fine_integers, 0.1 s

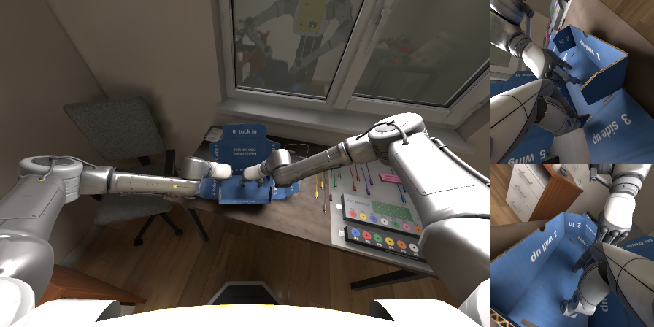R 590 -27 18, 16 0 -99, 3 100 1, 41, tips 12 11 134, 15 88 135, 7 47 76, -11 44 68. L 621 108 55, 53 15 -84, -11 99 10, 0, tips 17 -42 135, 18 -55 135, 7 -48 68, -11 -47 60. Base. Head 0 49. Camera 130 1 707, 66 0 -75, 0 -100 0
58975,-2672,1801,529,29839,83,4076,1207,1069,13368,1492,8820,13491,668,4710,7602,-1084,4398,6767,62061,10831,5460,-1071,25670,1726,0,1707,-4183,13454,1805,-5459,13541,714,-4849,6792,-1075,-4662,6038,0,0,0,-11,8492

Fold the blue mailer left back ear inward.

58816,-2876,724,548,29935,172,3861,1207,1269,13368,1592,8620,13491,669,4711,7742,-1083,4404,6799,61478,10980,4274,-987,24714,1704,0,2108,-7360,12004,2413,-2554,12039,714,-4851,6781,-1073,-4672,6037,2,2,1,7,8494
